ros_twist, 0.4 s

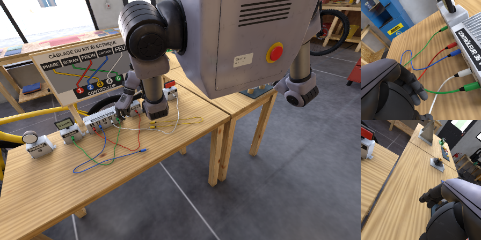R 400 -329 213, 0 2 -100, 100 0 0, 96, tips 15 -12 123, 26 106 124, 5 106 125, -16 106 122, -40 102 103. L 462 355 98, 2 1 -100, 53 -85 1, 23, tips 15 -28 124, 22 -65 125, 5 -66 126, -11 -40 66, -27 -38 59. Base. Camera -388 296 672, 74 -24 -63, -36 -93 -7

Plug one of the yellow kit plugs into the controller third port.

right_twist: {linear: {x: 0.000, y: 0.000, z: 0.000}, angular: {x: 0.00, y: 0.00, z: 0.00}}
right_gripper: {position: 0.096}
right_thumb: {thumb_x: 0.000, thumb_y: 0.000, thumb_z: 0.000}
right_index: {index_x: 0.000, index_y: 0.000, index_z: 0.000}
right_middle: {middle_x: 0.000, middle_y: 0.000, middle_z: 0.000}
right_ring: {ring_x: 0.000, ring_y: 0.000, ring_z: 0.000}
right_little: {little_x: 0.000, little_y: 0.000, little_z: 0.000}
left_twist: {linear: {x: 0.000, y: 0.000, z: 0.000}, angular: {x: 0.00, y: 0.00, z: 0.00}}
left_gripper: {position: 0.023}
left_thumb: {thumb_x: 0.000, thumb_y: 0.000, thumb_z: 0.000}
left_index: {index_x: 0.000, index_y: 0.000, index_z: 0.000}
left_middle: {middle_x: 0.000, middle_y: 0.000, middle_z: 0.000}
left_ring: {ring_x: 0.000, ring_y: 0.000, ring_z: 0.000}
left_little: {little_x: 0.000, little_y: 0.000, little_z: 0.000}
cmd_vel: {linear: {x: 0.061, y: -0.154}, angular: {z: 0.238}}
